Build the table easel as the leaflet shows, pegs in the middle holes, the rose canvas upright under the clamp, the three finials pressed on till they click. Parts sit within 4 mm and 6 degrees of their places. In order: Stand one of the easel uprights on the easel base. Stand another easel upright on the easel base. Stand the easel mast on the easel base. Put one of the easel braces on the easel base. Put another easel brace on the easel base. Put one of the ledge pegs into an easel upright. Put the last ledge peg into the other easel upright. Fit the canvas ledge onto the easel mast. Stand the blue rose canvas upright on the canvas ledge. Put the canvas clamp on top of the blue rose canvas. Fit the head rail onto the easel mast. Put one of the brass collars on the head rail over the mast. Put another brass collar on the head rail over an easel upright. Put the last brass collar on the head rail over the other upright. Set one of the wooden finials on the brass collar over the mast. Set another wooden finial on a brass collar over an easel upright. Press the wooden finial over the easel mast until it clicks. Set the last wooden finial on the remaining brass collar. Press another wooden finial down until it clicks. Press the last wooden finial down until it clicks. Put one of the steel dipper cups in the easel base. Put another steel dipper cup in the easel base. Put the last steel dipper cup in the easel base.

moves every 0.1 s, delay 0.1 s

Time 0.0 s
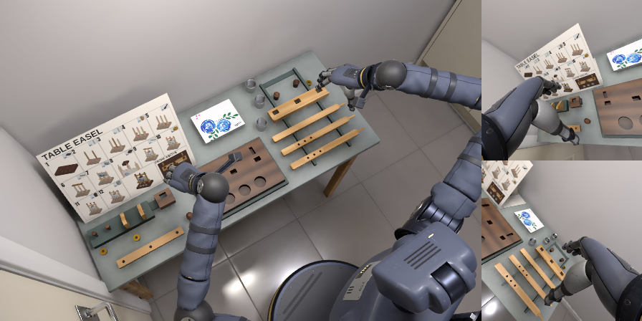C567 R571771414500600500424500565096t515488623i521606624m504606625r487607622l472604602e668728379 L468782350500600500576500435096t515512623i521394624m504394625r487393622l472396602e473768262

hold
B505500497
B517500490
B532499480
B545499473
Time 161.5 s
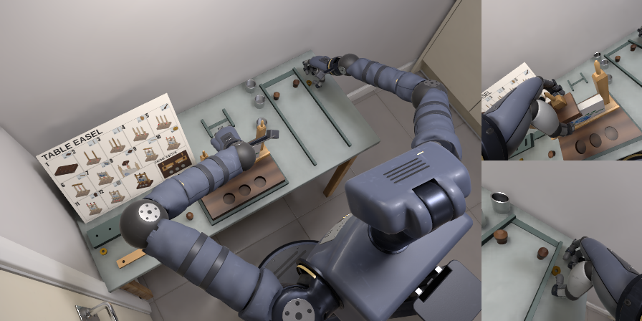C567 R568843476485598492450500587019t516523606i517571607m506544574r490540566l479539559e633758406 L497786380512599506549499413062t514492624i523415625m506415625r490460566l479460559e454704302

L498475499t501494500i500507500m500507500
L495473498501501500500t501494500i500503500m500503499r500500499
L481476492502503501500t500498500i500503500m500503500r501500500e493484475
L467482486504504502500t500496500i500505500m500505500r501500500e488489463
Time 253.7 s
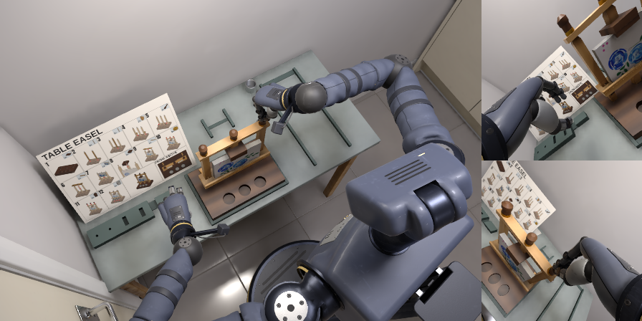C567 R517763393498600501422497562000t516543623i524548625m506544622r490542559l479540554e604742416 L458799341487593535531537413038t515480624i523427626m506427625r490459566l478460559e447728235

Rt500505499i499496499m500501502r500500501l500500501
R501510502r500499502
R501505502m500502502l500500502
R501501502 L499500501
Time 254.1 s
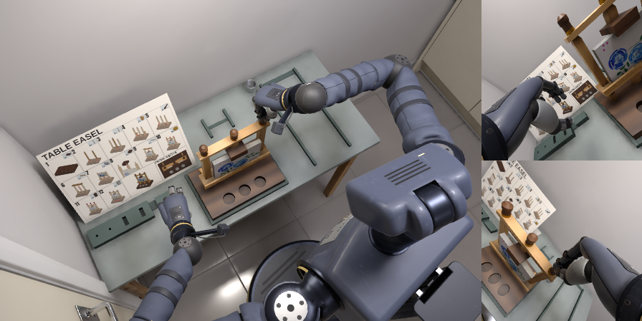C567 R517763393498600501422498562000t516542624i524550625m506543622r490541560l478540555e604742416 L458799341487593535531537413038t515480624i523427626m506427625r490459566l478460559e447728235

R500497501
R500496501t499504498i499496498m500503501
Rt499496500i501506501m501510502r500500502l501500501
R500498500t499486501i500514501m501520503r500499503l500500502
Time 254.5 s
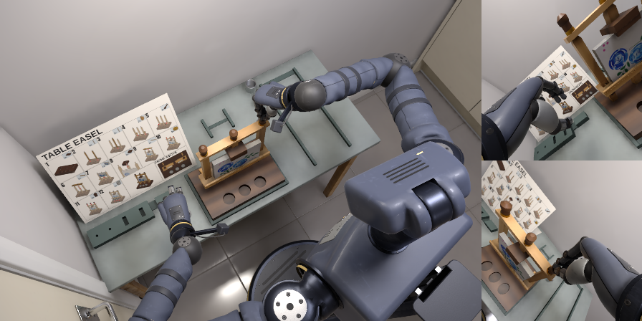C567 R518762394499600501422499562000t516542624i524550626m506546624r490541561l478540556e603742416 L457799341487593535531537413038t515480624i523427626m506427625r490459566l478460559e447728234

Rt499482501i501517500m501522502r500499503
Ri500513499m500516500r500500502l500500502
Ri499508499r500500502
Rm499502500
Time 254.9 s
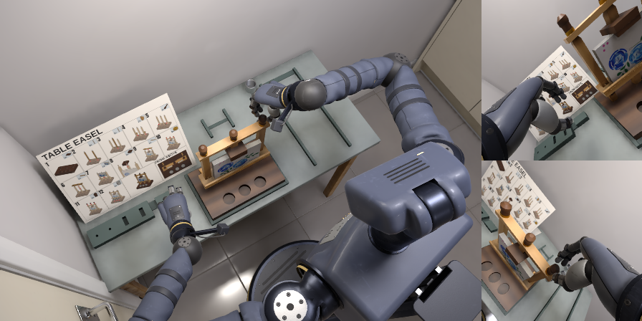C567 R518761394499600501422499562025t515527625i525566626m507568625r490540565l478540558e603741416 L457799341487593535531537413038t515480624i523427626m506427625r490459566l478460559e447728234

Ri499501500r500500501l501499501
hold
hold
R500502500
R500507500
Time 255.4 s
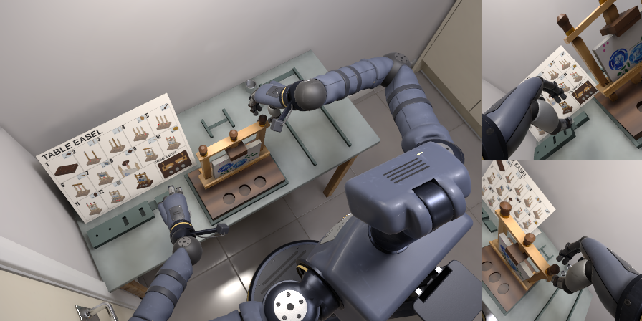C567 R518761394499600501422499562030t515524624i523569625m506570625r490540566l479539560e603741416 L457799341487593535531537413038t515480624i523427626m506427625r490459566l478460559e447728234

R499511501
R499511501
R499508501
R500504501
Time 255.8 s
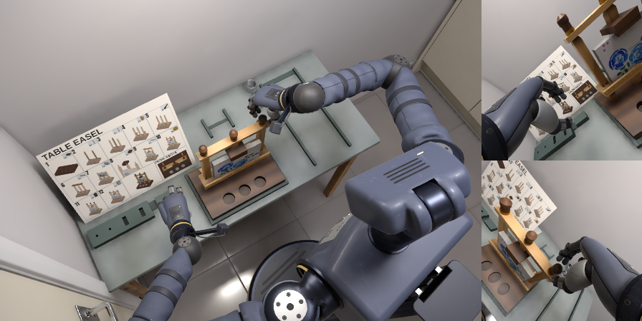C567 R517765394499600501422499562030t515524624i523569625m506570625r490540566l479539560e604743416 L457799341487593535531537413038t515480624i523427626m506427625r490459566l478460559e447728234

hold
hold
Rt500505500i500495500m500495500
R500500500
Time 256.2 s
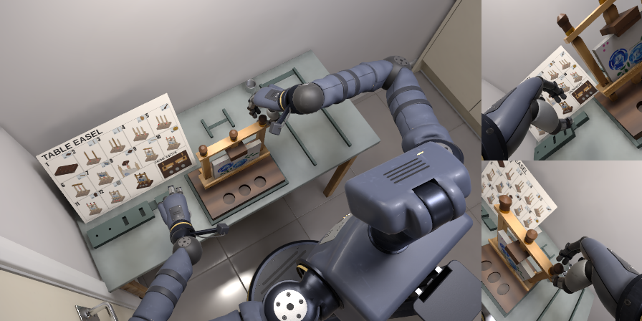C567 R517766394499600501422499562030t515525624i523569625m506570625r490540566l479539560e604744416 L457799341487593535531537413038t515480624i523427626m506427625r490459566l478460559e447728234

Rt499505500i500495500m500495500
Rt499504500i500495500m500495500
Rt500499500i500499500m500495500
Rm500495500
